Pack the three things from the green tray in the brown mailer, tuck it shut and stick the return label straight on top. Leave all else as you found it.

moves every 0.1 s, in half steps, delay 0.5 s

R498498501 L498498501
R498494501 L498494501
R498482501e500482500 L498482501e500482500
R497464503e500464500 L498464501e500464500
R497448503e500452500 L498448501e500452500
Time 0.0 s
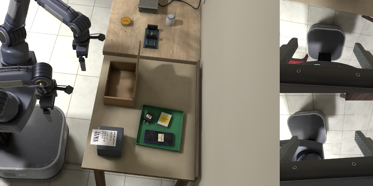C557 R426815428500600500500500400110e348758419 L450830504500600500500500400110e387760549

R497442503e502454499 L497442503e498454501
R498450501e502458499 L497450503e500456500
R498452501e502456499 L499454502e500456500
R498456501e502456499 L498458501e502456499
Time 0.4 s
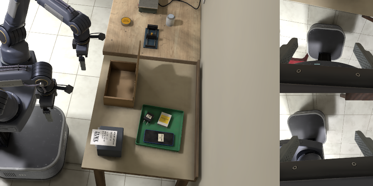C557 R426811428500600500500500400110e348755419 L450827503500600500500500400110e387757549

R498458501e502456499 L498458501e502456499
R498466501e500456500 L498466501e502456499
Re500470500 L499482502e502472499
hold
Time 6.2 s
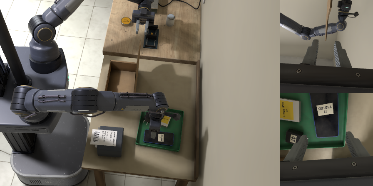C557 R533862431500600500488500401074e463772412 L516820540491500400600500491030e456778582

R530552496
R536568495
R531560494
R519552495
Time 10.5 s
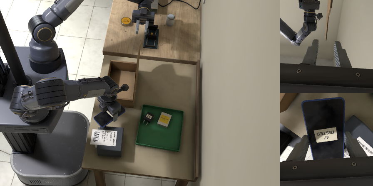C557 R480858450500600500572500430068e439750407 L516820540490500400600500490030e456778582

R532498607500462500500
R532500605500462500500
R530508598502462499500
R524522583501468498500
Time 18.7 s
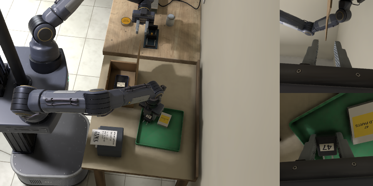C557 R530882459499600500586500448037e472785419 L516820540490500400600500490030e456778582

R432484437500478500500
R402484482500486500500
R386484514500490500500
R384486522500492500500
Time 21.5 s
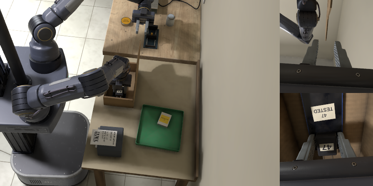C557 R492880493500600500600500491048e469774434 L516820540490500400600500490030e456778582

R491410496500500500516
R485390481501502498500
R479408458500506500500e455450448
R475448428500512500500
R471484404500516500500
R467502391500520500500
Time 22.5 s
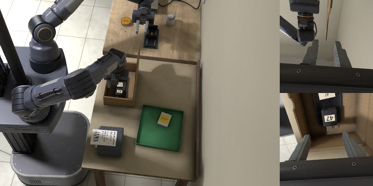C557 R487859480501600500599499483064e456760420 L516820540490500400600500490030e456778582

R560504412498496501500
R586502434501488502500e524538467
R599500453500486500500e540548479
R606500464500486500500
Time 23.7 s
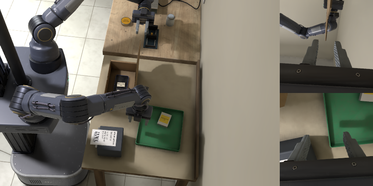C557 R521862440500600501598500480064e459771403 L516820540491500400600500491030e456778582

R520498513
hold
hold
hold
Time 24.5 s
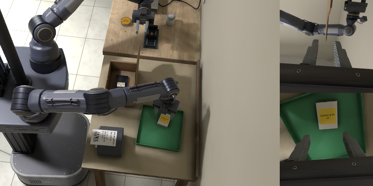C557 R545862450500600500594500466064e473786421 L516820540490500400600500490030e456778582

hold
R505526511
R511552520
R512568524
R509558520
R505550513500500500500
R501542504
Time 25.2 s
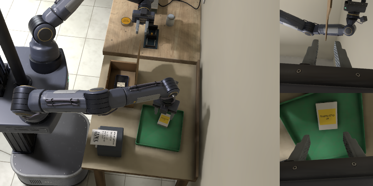C557 R545863450501600500594499465064e474787421 L515820540490500400600500490030e456778582

R499538498e508534500
R498534499
R498520499
hold
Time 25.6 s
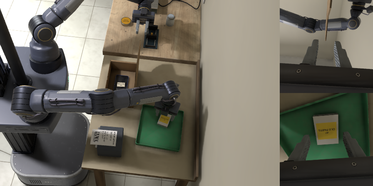C557 R548876455500600500594500465064e477796426 L516820540490500400600500490030e456778582

R498498499
R498498499500500500497
hold
hold
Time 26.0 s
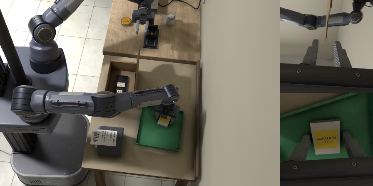C557 R548883455500600500594500465064e478801426 L516820540490500400600500490030e456778582

hold
R498498499500500500497
hold
R498498499500500500497
hold
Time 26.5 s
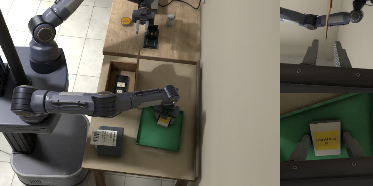C557 R548883455500600500594500465061e478801426 L516820540490500400600500490030e456778582

R498500501500500500497
hold
R498498499500500500497
hold
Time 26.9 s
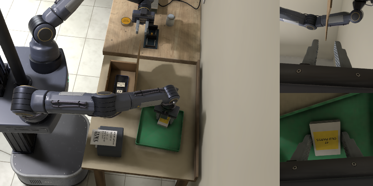C557 R548883455500600500594500465055e478801426 L516820540490500400600500490030e456778582

R498498499500500500497
hold
R496498499501500498497
R498498499
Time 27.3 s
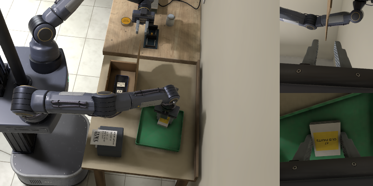C557 R548883455500600500594500465052e479801427 L516820540490500400600500490030e456778582

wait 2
R496452499
R490408494
R469394477500498500500
R441424458499496502500
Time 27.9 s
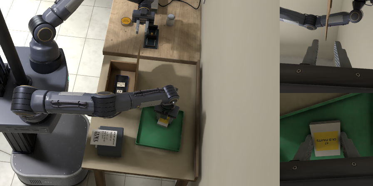C557 R548883455501600500594499465051e478801426 L516820540490500400600500490030e456778582

R418452439501494502500
R404472434500492500500
R396482443500490500500
R390486459501490502500e434440437
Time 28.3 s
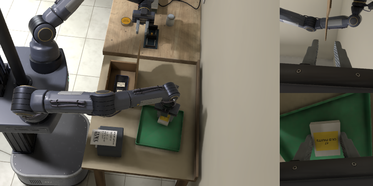C557 R547871454501600500594499465051e475791423 L516820540490500400600500490030e456778582

R383488479501492502500e433444451
R384490498501492502500e438448469
R384492516501492502500e442450484
R383492527501492502500e447452493
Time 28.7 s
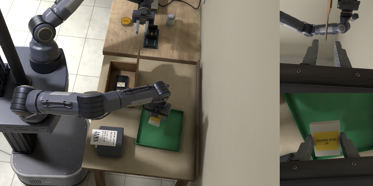C557 R531862443501600500595499470051e463774407 L516820540490500400600500490030e456778582

R391494541500494500500e460460504
R397494556500492500500
R426494579501492502500
R452496600501492502500
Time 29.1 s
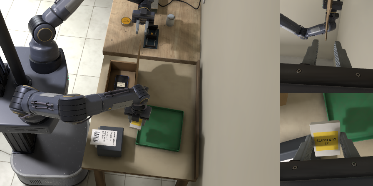C557 R507860440500600500597500476051e449762400 L516820540490500400600500490030e456778582

R484496614501494502500
R507498614500496500500
R518498615500496500500
R520498617500496500500
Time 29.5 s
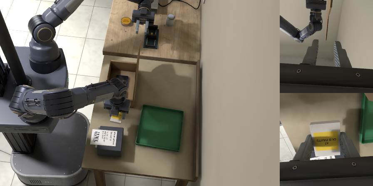C557 R486859449501600500598499481051e443755402 L515820540490500400600500490030e456778582

R522498614500496500500
R522498616502494499500e547540583
R522500614502494499500e543542584
R522506606e534544584
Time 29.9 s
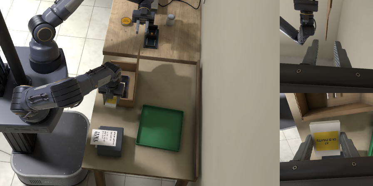C557 R484859472500600500599500485051e453758416 L516820540490500400600500490030e456778582

R517532582500496500500
R512564555
R508586523
R505588505
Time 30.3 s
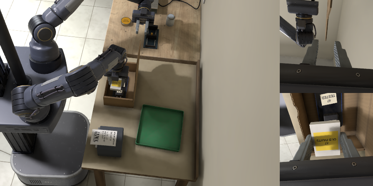C557 R489859496499600499599501488051e463765434 L516820540491500400600500491030e456778582

R503570497
R499544498501500498511
R498520499
hold
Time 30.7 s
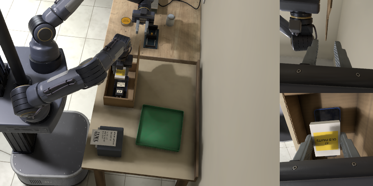C557 R492867511499600499600501491051e469775447 L516820540491500400600500491030e456778582

hold
hold
hold
hold
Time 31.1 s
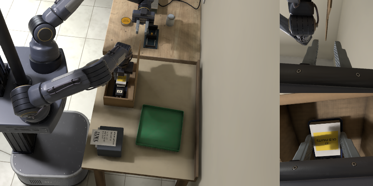C557 R493881511500600499600500491051e471780449 L516820540490500400600500490030e456778582

hold
hold
hold
R499500496
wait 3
R494454500 L494498470
R491410496 L492498444
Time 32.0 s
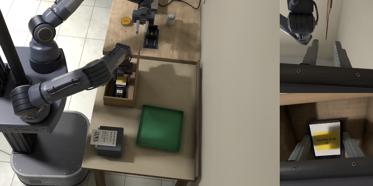C557 R493881511500600499600500491062e471780449 L516820540490500400600500490030e456778582

R488386485e473444462 L489496428
R487400466 L490496432500498500500
R489430435499500498500 L493496444
R488460406499500496500 L495498458500498500470
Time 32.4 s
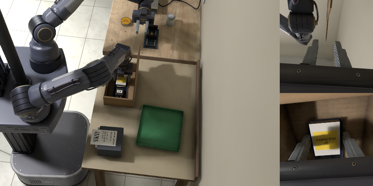C557 R493881511500600499600500491062e470779448 L516820540491500400600500491030e456778582

R488478390500502494500 L496498476502500499500
R487484386 L497498488
R487488388499500496500
R489490387498500494500 L496500499499500496500
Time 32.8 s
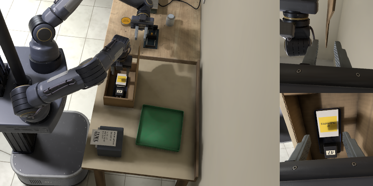C557 R491860507500600500600500491062e464767439 L514820527491500400600500491030e456773578

R489488389498500494500e447474425 L484500502497500474500
R490486385498502494500 L469504502495500448500
R494484390498500494500 L462506504495500433500
R504482396498500492510 L461508502494500431500
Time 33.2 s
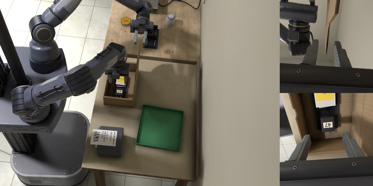C557 R489855485504600500599496490062e455758421 L514820522491500400600500491020e456773577

R528474416498502484500 L466512503494500431500
R551468443497502472500 L469516502494500429500
R568462466495502466500 L472518503493500427500
R574460481495504466500 L474520503494500429500
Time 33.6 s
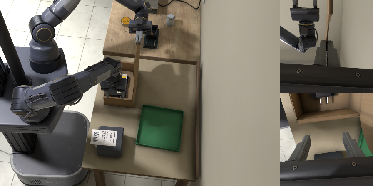C557 R487853462508600499599492490062e442752407 L510820523491500400597476491002e453771580

R572462489496504470500 L478520502494500429500
R564468498498502476500 L480522501494500429500
R554474502499500480500 L482524503494500431500
R552476507499502482500 L484524502494500431500
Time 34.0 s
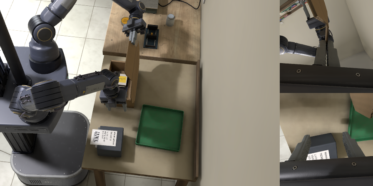C557 R494848447522597497597478489072e433748403 L503822523491500400575434493002e450771584

R552476509497502482500 L488526501494500431500
R550478508498502484500e522510505 L492526500494500429500
R530486504e515510500 L494526502494500431500
L494524502494500431500
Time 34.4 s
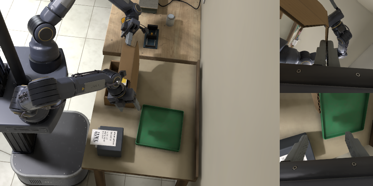C557 R508841445540591495591460488072e433748405 L499827524491500400535406497002e448773588

L498524501496500431500
L502522499494500431500
L504520499494500431500
L504520501495500435500e505526511
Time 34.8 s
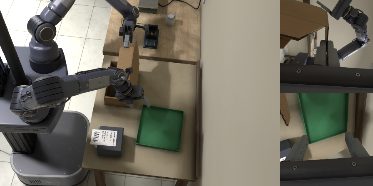C557 R519837447550586493585449488072e437749406 L497832524491499400487401502002e447777592

L502512499497498457500e505516505
L500504500498500486533
L500492500502500522500
L500484500504500548500
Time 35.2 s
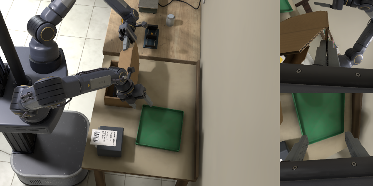C557 R519836447551586493585449488072e437749406 L497836524491499400442419506002e447783595

L498480501506500561500
L498478501507500564500
L502478499506500563500
L506476498506500563500
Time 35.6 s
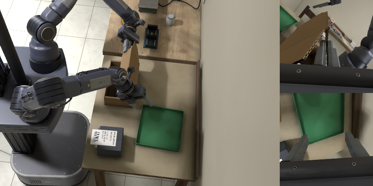C557 R519836447551586493585449488072e437749406 L498838524491500400425434507002e448784595

L508476500505500565500
L510476499504500563500
L510474497506500563500
L510474497505500559500
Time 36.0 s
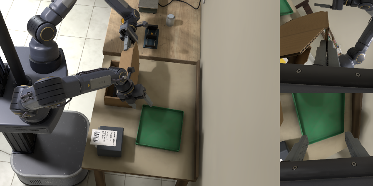C557 R519836447550586493585449488072e437749406 L498834524491500400458409504002e448779592

L506484498503500536500
hold
L498498499501500502500
hold
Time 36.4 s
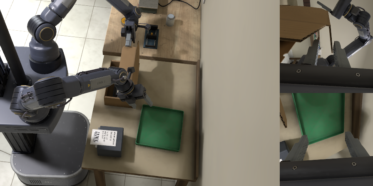C557 R519836447550586493585449488072e437749406 L501830524491500400502400500035e449776588

L497498505
L504498540
L512498577502496501537
L523502581515478509500
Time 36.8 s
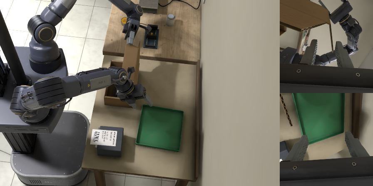C557 R519836447550586493585449488072e437749406 L502827524491500400524403498035e449774587

L530504560529460517500
L537504546539448521500
L541506545541446522500
L543508547541446522500
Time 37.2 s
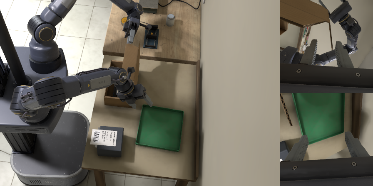C557 R519836447550586493585449488072e437749406 L503827531492501400524403497035e448775589

L542508543541446522500
L540510535541446522500
L537512523541446522500
L533516514541446522500
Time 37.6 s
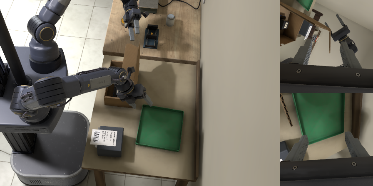C557 R519836447551586493585449488072e437749406 L511829543522525406540410486069e439763587

L529516509541446522500
L524514504539450521500
L523512502536452518500
L521512501534454518500
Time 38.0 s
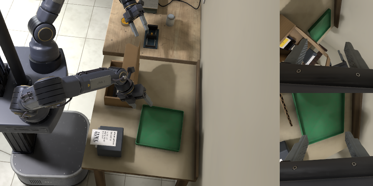C557 R519836447550586493585449488072e437749406 L519831550547555431561423481072e430752578

L520512499534454518500e532482394
L518506497529460515500e533492398
L510502499519474509500e522498432
R498498501
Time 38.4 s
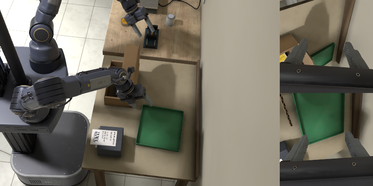C557 R519836447550586493585449488072e437749406 L525835552556576467577438486072e428744566

hold
hold
hold
hold
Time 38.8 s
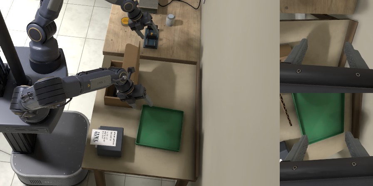C557 R520837447550586493585449487072e437749406 L529836551552585497585448497072e433742548

L495500497
hold
hold
hold
R503512520 L503508479
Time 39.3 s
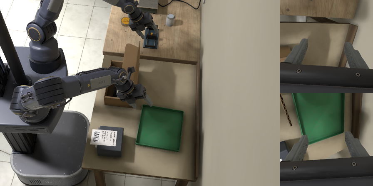C557 R520836447550586493585449488072e437749406 L529836552552586498586448497072e434742547

R506522540 L504518462501502502500
R498520540 L496518462
R488506526 L484508477
R477498516 L474498486
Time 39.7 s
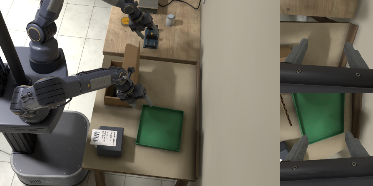C557 R520836447550586493585449488072e437749406 L528837551552586498586448497072e433742547

R475498515 L472498489
R473500515500498500500 L472500489500502500500
R472500520500496500500 L469500485498504501500
R467500525502496499500 L464500482496504501500
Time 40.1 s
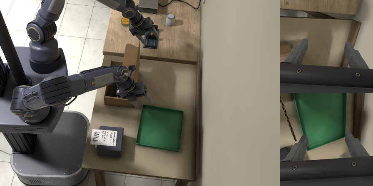C557 R520840453550586493585449488072e441751409 L529840545551586498586449496072e435742543

R466500530506496498500 L463500477494504500500
R465500534512494499500 L462500473488504501500
R468502535518494499500 L463502468482506503500
R472506543528488505500 L465508462474512511500
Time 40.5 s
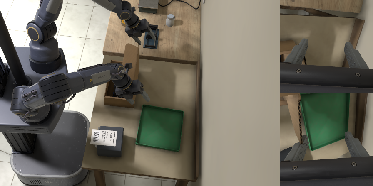C557 R515840455550586493585449489072e439749410 L523840544551586498586449495072e431740544

R477510547535480516500 L470510456468520521500
R489514546536468526500e527546437 L481512458469532531500
R499514542536458534500 L491510459471544539500
R504514540537450538500 L497512457470550545500
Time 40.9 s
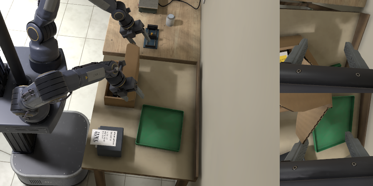C557 R509840461551586499585449490072e436747410 L516840540550586491586449495072e426739549

R505512544542446541500 L496514452467554548500
R505512550547440544500 L495516448464558553500
R507512552544440542500 L496512447466560550500
R505510544536448536466 L495508458472550543466
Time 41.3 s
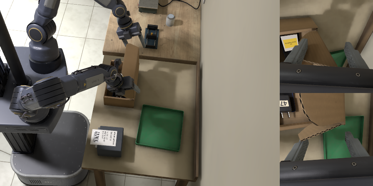C557 R505843470537589526593463495072e441756399 L511842532532589467592463488072e433744557

R499506527522470519500 L494504477481530524500
R494502510508490506500 L494500491494510508500
hold
hold
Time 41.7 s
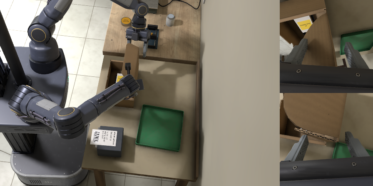C557 R507845478494581558596488525072e459785390 L511845522484581444590488458072e456761557

R501500502
hold
R496500501499500498497
hold
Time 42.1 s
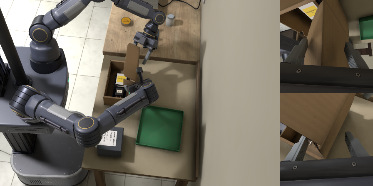C557 R508846483473570566591496542069e465795393 L511846518462571441581496442072e463769556

L497498503500500500497
hold
R500498500
hold
